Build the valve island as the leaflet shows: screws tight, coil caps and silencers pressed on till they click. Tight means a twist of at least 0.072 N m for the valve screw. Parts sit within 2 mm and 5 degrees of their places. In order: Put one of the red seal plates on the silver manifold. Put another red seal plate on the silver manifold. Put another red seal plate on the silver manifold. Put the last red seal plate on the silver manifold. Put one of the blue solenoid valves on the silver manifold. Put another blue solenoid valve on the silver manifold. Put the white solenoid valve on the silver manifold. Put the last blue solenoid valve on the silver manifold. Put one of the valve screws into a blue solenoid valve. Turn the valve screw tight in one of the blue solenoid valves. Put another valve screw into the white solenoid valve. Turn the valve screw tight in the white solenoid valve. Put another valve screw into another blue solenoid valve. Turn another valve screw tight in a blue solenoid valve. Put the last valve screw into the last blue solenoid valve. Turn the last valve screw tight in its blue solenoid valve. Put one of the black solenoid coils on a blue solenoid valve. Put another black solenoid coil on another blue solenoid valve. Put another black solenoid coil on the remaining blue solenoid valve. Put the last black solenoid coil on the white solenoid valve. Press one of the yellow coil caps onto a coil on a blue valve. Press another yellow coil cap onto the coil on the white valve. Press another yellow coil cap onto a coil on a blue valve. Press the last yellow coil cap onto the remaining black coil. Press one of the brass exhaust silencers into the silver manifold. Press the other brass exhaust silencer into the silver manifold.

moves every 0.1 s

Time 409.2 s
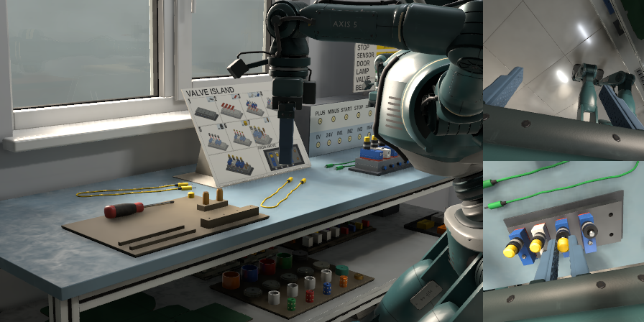C512 R614589799501600502570498572016e655538735 L520556532501600500509500600110e583506492

R499503499500499500500
R499505499
R500506500
R500505500
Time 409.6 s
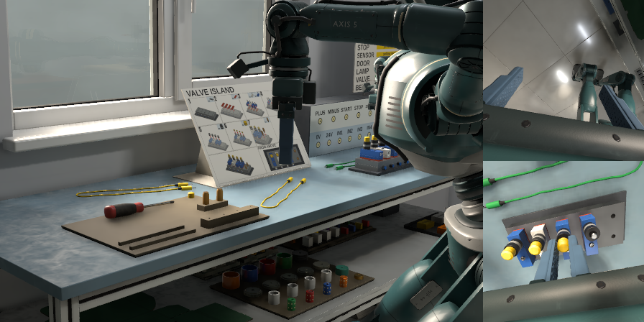C512 R613591798501600502569498572016e655538735 L520556532501600500509500600110e583506492

R500505500
R500506500
R500507500
R500506500
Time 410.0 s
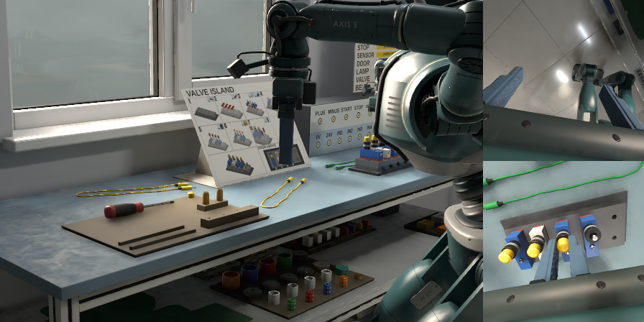C512 R613593799500600502569498572016e656538735 L520556532501600500509500600110e583506492

R500508500
R500509500
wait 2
R500506500
R500503500
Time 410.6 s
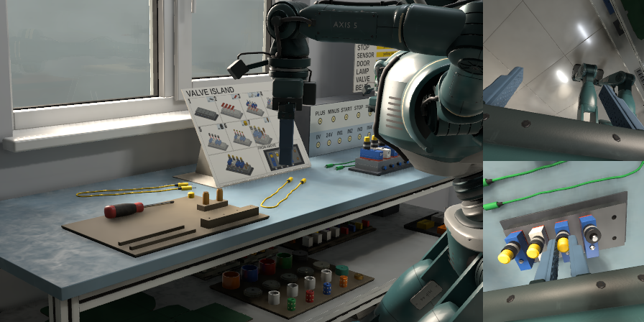C512 R614593799500600503569498572016e655539735 L520557532501600500509500600110e583506492

R500501500
R499499500
R499498500
hold
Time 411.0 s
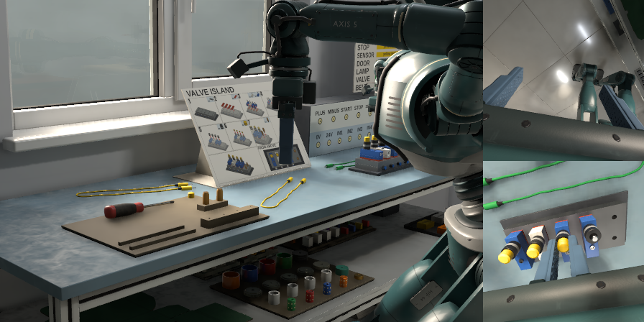C512 R614593799501600502569498572016e655538735 L520556532501600500509500600110e583506492

hold
R500500500500500500500
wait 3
R500500500500500500511
hold
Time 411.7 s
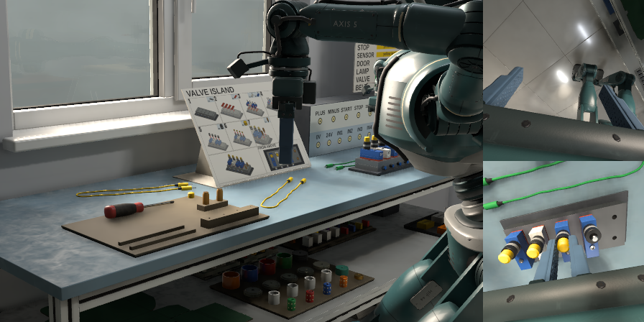C512 R613593799501600501569498572021e655538735 L520556532501600500509500600110e583506492

hold
hold
R500498499
R498486498
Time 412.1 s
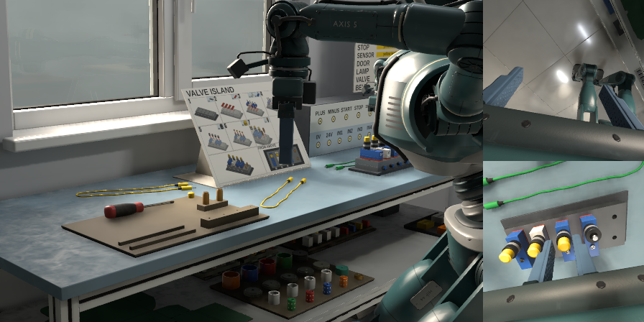C512 R613592798501600501569498572027e655538735 L520556532501600500509500600110e583506492

R494473496
R479471484
R461478471e497496502
R451487464e494502505
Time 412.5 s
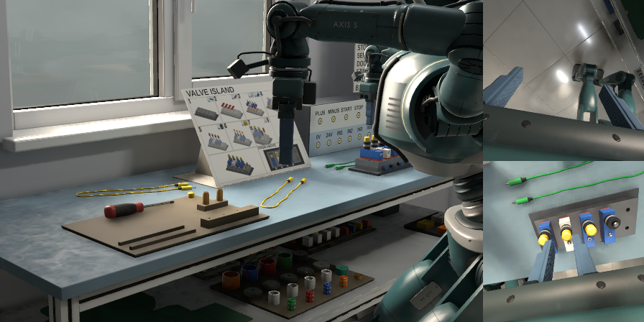C512 R601581789501600502569498572027e655535736 L520557532501600500509500600110e583506492

R448494462e489503509
R447498461
R447500461
R447500461
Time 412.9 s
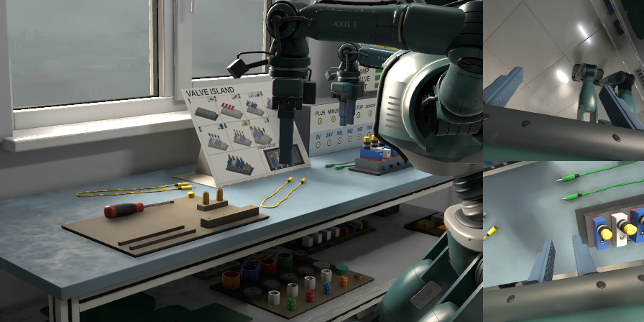C512 R578580771501600502569498572027e648535740 L520556532501600500509500600110e583506492

R447500461e469502518
R447500461499500500500e463505519
R447500461e456505519
R447500461e453504516
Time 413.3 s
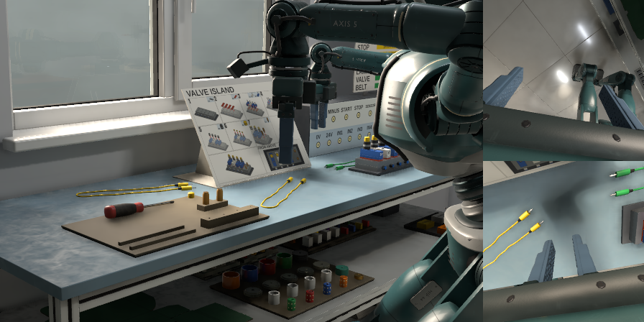C512 R555580754501600502569498572027e632536749 L520556532501600500509500600110e583505492

R448500461
R448500460
R448500461
R448500462
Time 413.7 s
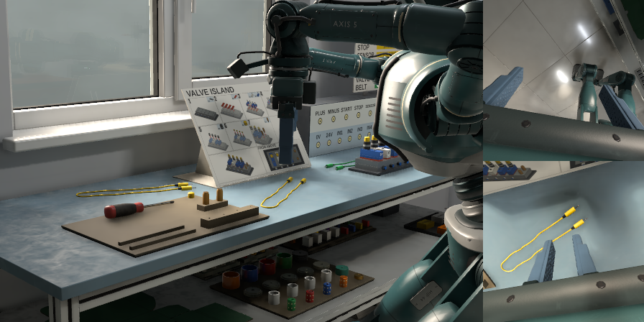C512 R532580736501600501569499572027e607539753 L520556532501600500509500600110e583506492

R448500461499500500503
R448500461e440503490
R448500461e442500485
R448500461
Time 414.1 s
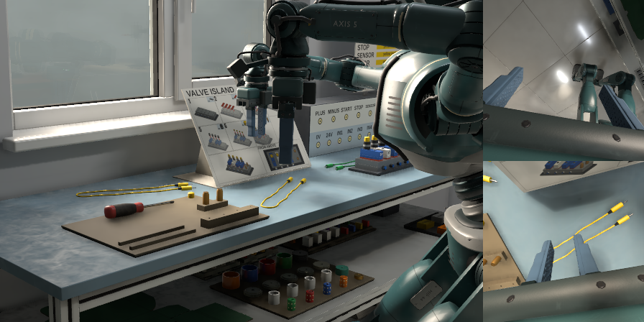C512 R509581718501600500569499572030e579540748 L520556532501600500509500600110e583506492

R447500461
R448500461
R448500461
R448503462
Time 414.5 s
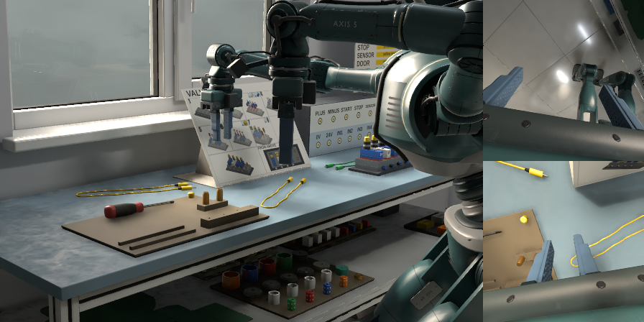C512 R486581700501600500569499572030e555540733 L520556532501600500509500600110e583506492

R449509463
R460525472
R473540482500501502500
R486543493
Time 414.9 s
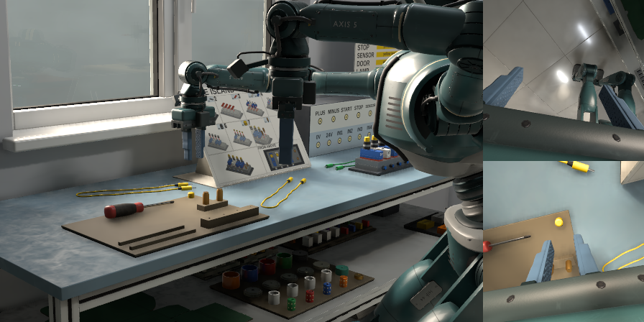C512 R471591688501600500570500571030e540543716 L520556532501600500509500600110e583506492

R496536499
R500522502
hold
hold
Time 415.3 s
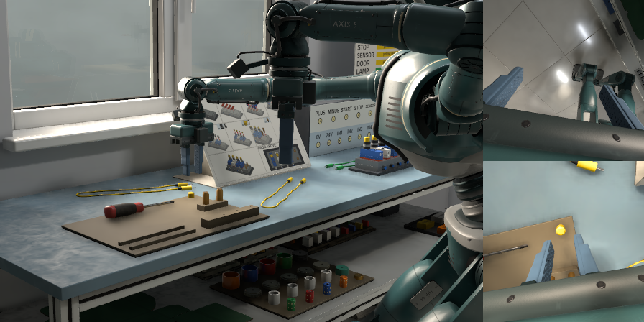C512 R470601688500600499570500571030e540548715 L520556532501600500509500600110e583506492

hold
R498510498
R497520497
R498527498
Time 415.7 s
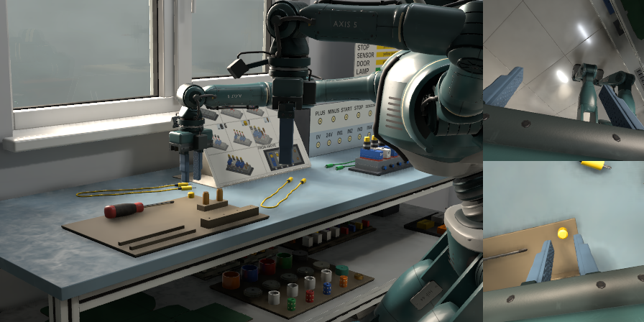C512 R469607687500600499570501571030e540550714 L520556532501600500509500600110e583506492

R499528499
R500523499
R500515500
R500507500
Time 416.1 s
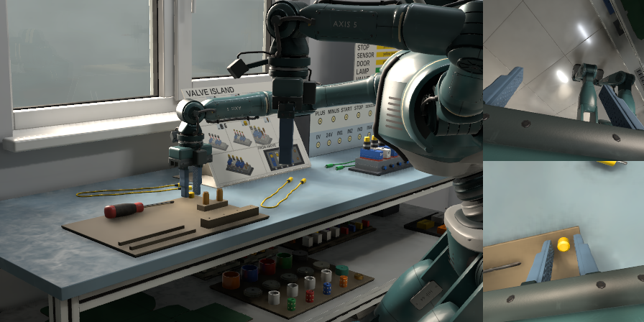C512 R469615687500600499570501571030e540554713 L520556532501600500509500600110e583506492

hold
hold
R500500501500500500470
hold
R500500500
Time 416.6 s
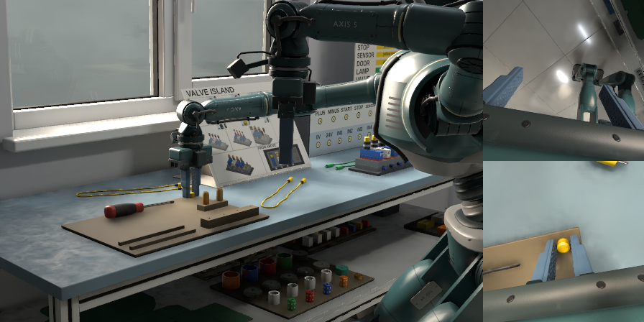C512 R469616687500600499570501571021e540554713 L520556532501600500509500600110e583506492

hold
hold
hold
R500484500
R500467500
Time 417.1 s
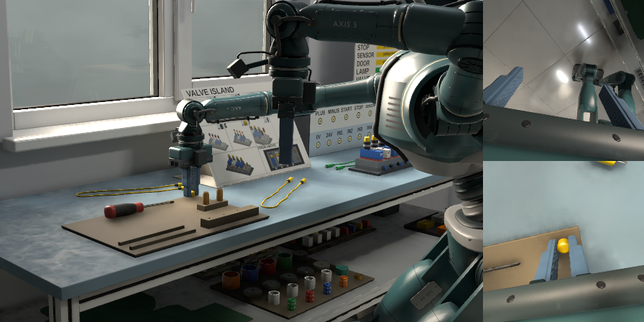C512 R469613687500600499570501571016e540553713 L520556532501600500509500600110e583506492

R500452500
R503444501
R514447510
R528459521
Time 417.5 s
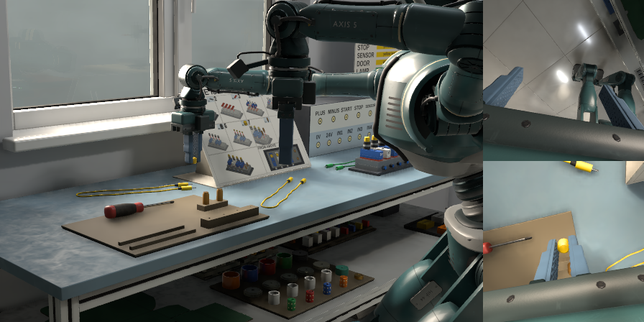C512 R472591689499600500570501571016e541543718 L520557532501600500509500600110e583506492

R540476531
R548489537
R551497539
R553500540
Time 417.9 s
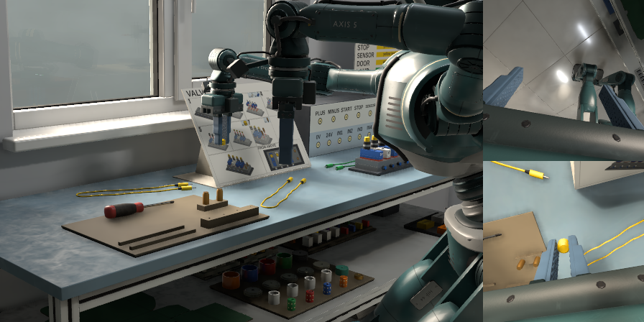C512 R491583705499600500570501571016e559542737 L520556532501600500509500600110e583506492

R553501539
R552502540500499498500
R552502540
R552502540
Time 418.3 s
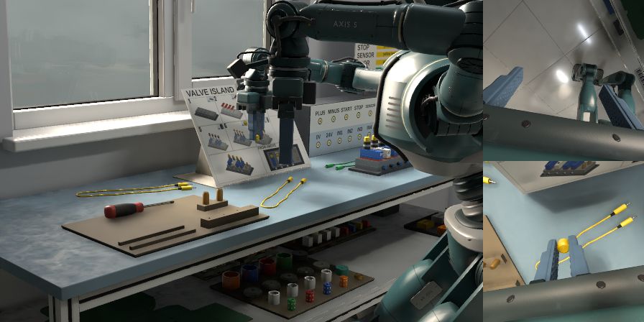C512 R514583722500600500570500572016e583542749 L520556532501600500509500600110e583506492

R553501540
R553501540
R551501539
R552500540
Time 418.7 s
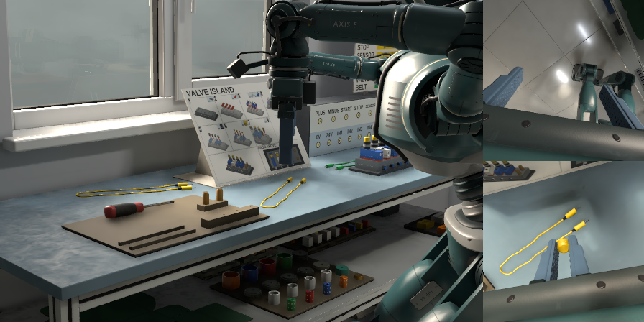C512 R534584738500600500569500572016e611538753 L520556532501600500509500600110e583506492

R552500539e555494492
R552500539500500500500
R551501540
R552501540
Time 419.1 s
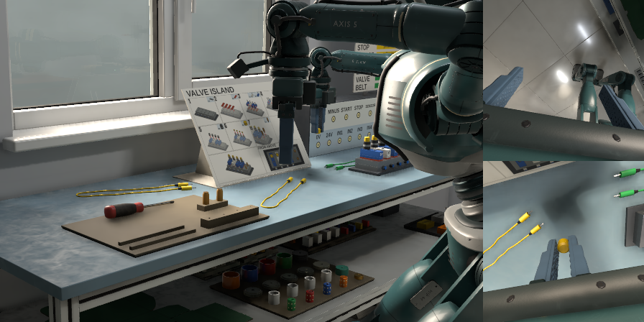C512 R560584758500600500569500572016e634535748 L520556532501600500509500600110e583506492

R552500539
R551500539e531498483
R551500539e526499484
R552500539e521500486
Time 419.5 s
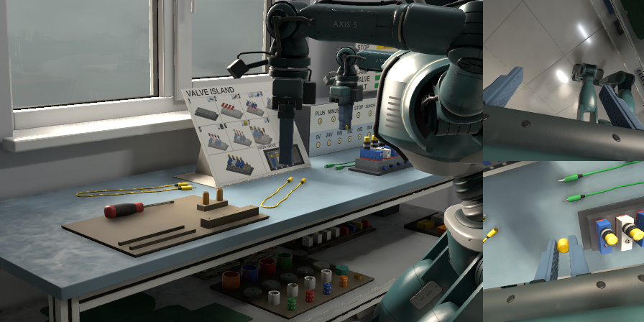C512 R580584774501600500569500572016e648534740 L520556532501600500509500600110e583506492

R552500539e517500488
R552501539501500500500e511500492
R551503539e507500494
R549504538e502501498
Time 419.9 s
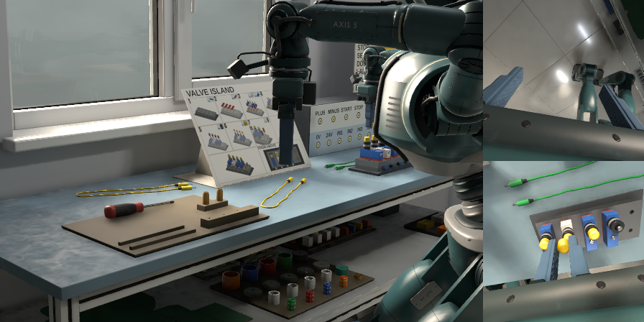C512 R603584792501600500569500572016e654534736 L520557532501600500509500600110e583506492

R542506532e498501502
R532510525e496501503
R519511516e496502503
R508509508e497504503
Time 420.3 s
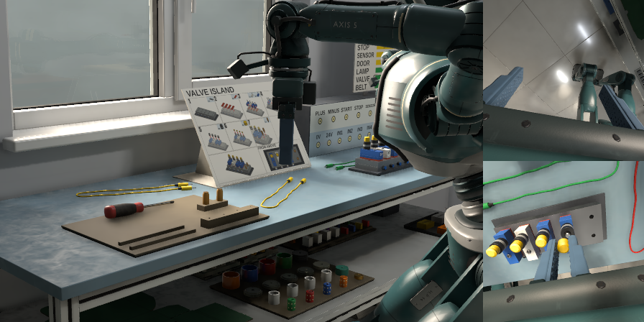C512 R620588805501600500569499572016e653535737 L520557532501600500509500600110e583506492

R502505502
hold
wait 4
R499500500
hold
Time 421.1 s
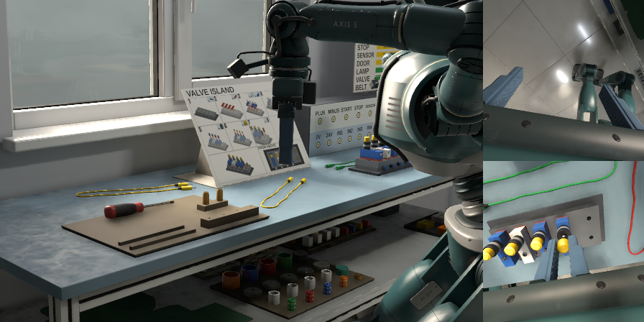C512 R621589806501600501569499572016e652535737 L520556532501600500509500600110e583506492

R499500500
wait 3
R500502501
R500504501501500500500
R499505501
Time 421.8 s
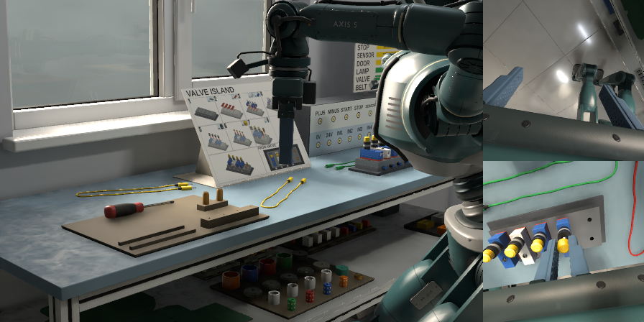C512 R620590806501600501569498572016e652536737 L520556532501600500509500600110e583506492

R500505501
R500505501
R500505500
R500505500
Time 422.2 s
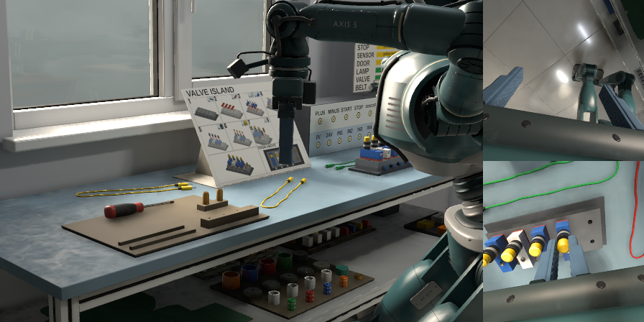C512 R621592807501600502569498572016e652536738 L520556532501600500509500600110e583506492

R500505500
R499505500
R499505500
R499507500
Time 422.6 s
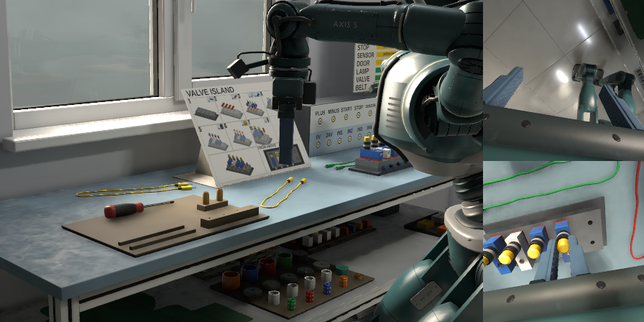C512 R621593807501600502569498572016e652536738 L520556532501600500509500600110e583506492

R499509500
hold
R499508500
R499506500
R499504500
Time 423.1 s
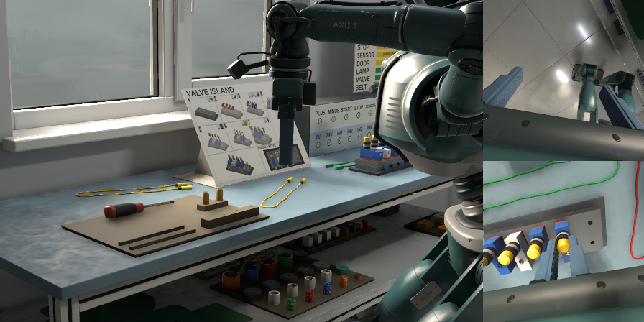C512 R621593807501600502569498572016e652536738 L520557532501600500509500600110e583506492

R499501500
R499499500
R499498500
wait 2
R500500500
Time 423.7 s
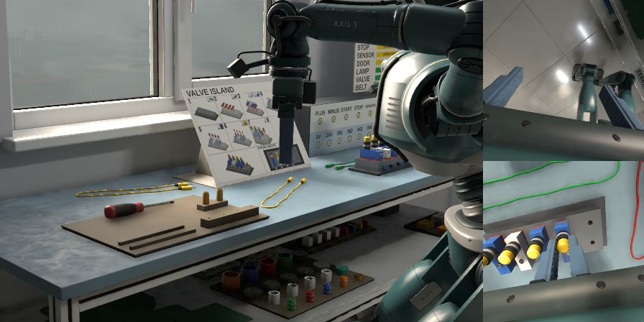C512 R621593807501600501569498572016e652536738 L520556532501600500509500600110e583506492

hold
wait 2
R500500500500500500511
hold
hold
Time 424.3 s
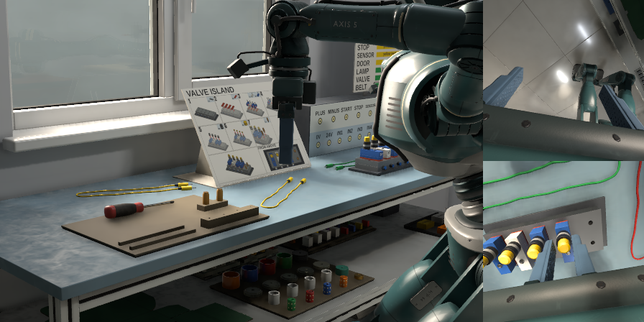C512 R621593807501600501569498572027e652536738 L520556532501600500509500600110e583506492

hold
R500498499
R495489495
R488479489
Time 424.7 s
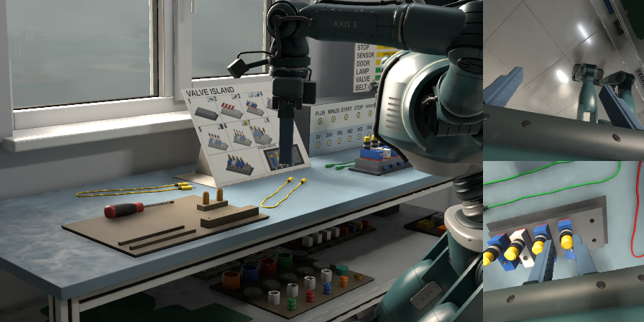C512 R620591806501600501569498572027e653535737 L520556532501600500509500600110e583506492

R476479477
R464484464e509495492
R459492458e507499494
R456497456e502500498
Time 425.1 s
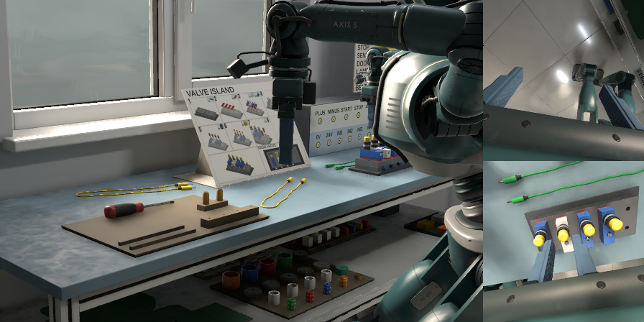C512 R603584789501600502569498572027e656533734 L520556532501600500509500600110e583506492

R456499455e498502502
R456500455
R455500455
R454500455
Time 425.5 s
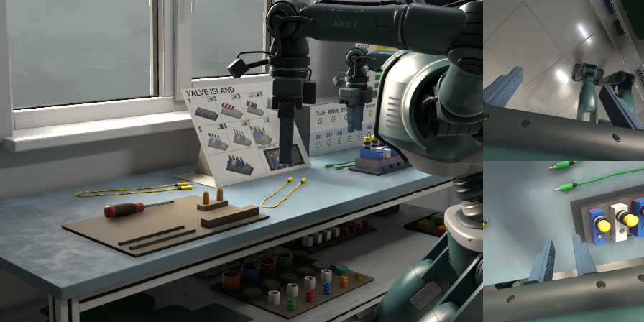C512 R584584769501600502569498572027e654533736 L520556532501600500509500600110e583506492

R454500454e478503516
R455500454498500500500e474504518
R455500455e467504520
R456500456e462505520
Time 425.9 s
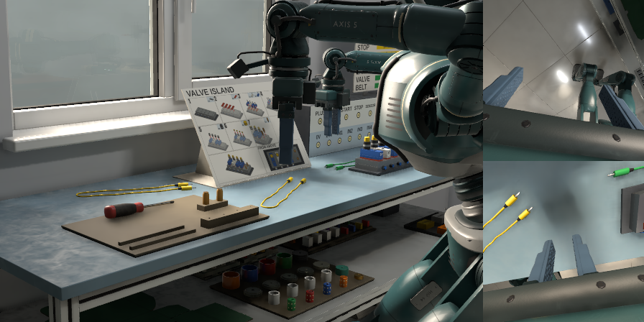C512 R565584748501600501569499572027e642534744 L520556532501600500509500600110e583506492

R456500456e456505519
R456500455e450508518
R455500455
R456500456
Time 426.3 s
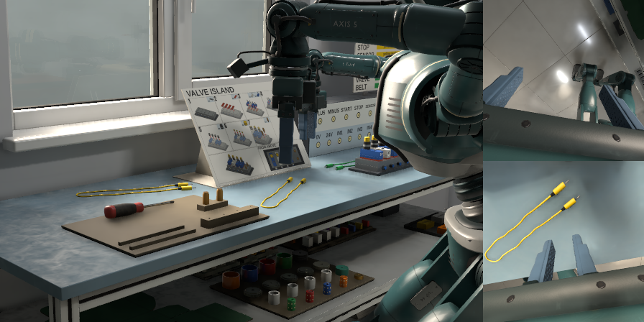C512 R548584730501600501569499572027e619537752 L520556532501600500509500600110e583506493

R456500455
R456500455
R456500455e433507492
R456500455
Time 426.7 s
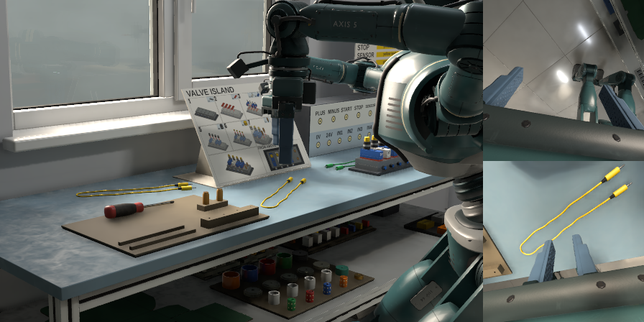C512 R526584707501600500570499572027e590542751 L520556532501600500509500600110e583506492

R456500455
R456500455
R456500456
R456501455
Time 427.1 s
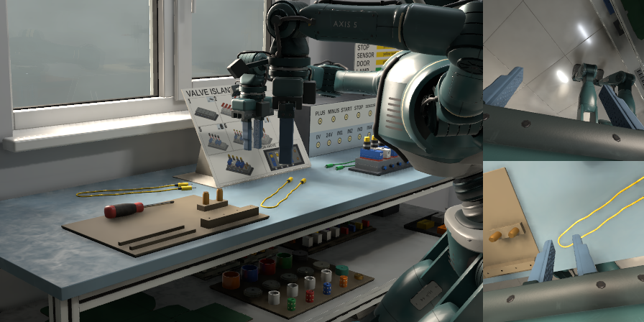C512 R507584687501600500570500572027e563544740 L520556532501600500509500600110e583506492

R456504455
R457508457
R466522466500501501500
R475537476
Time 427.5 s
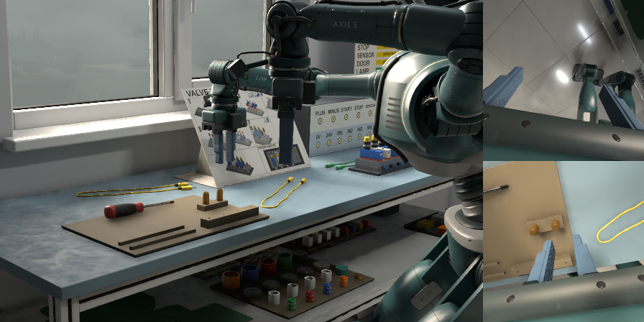C512 R490591669501600500570499571027e545546722 L520556532501600500509500600110e583506492

R486540489
R495533498
R500520502
R501507501
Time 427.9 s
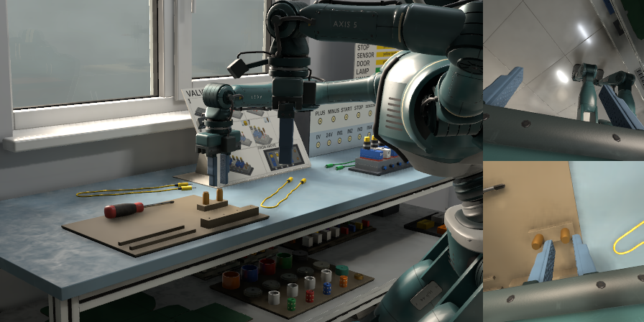C512 R488603667500600500570500571027e543552719 L520556532501600500509500600110e583506492

hold
hold
hold
hold
R500508501500499500500
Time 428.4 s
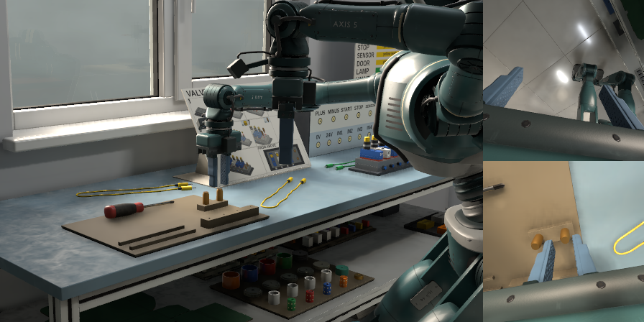C512 R488603667500600499570500571027e543552719 L520556532501600500509500600110e583506492

R501517502
R501517502
R501512501
R501506500
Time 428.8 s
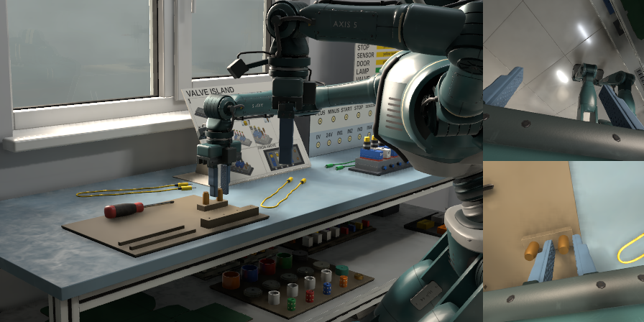C512 R489610668500600499570500572027e544555719 L520556532501600500509500600110e583506492

R500502500
hold
R500500500500500501473
hold
hold
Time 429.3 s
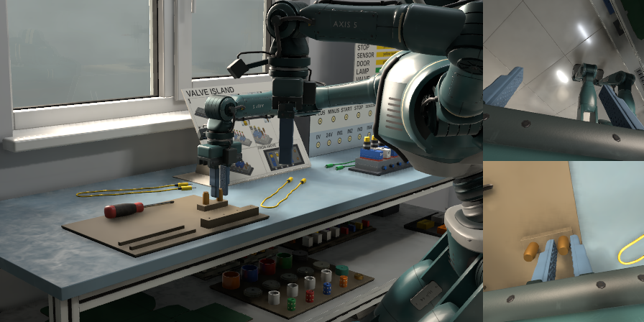C512 R489610668499600499570501572016e544555719 L520556532501600500509500600110e583506492

hold
hold
hold
R500485499
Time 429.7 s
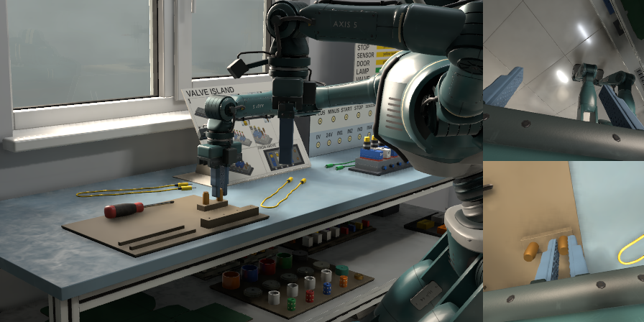C512 R489609668499600499570501572014e544555719 L520556532501600500509500600110e583506492

R500469499
R500453500
R502445502
R512448511
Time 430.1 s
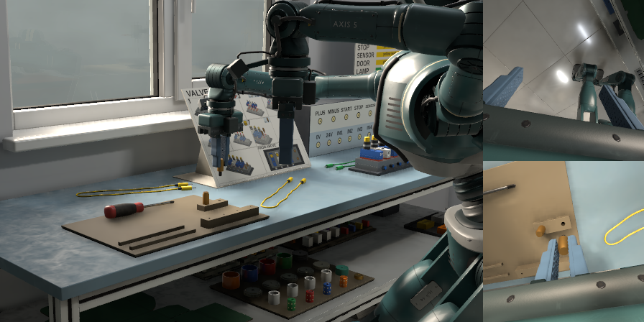C512 R489588669499600500570501572014e543547720 L520556532501600500509500600110e583506492

R524458523500500499500
R534475535
R541489543e540493540
R545497546
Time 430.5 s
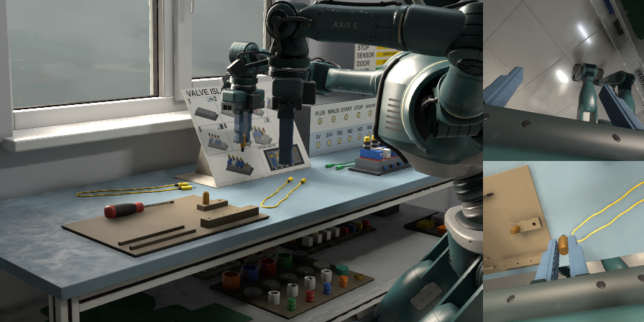C512 R505578685499600500570501572014e555541734 L520557532501600500509500600110e583506493

R546499546
R545500545
R545501546
R546502547
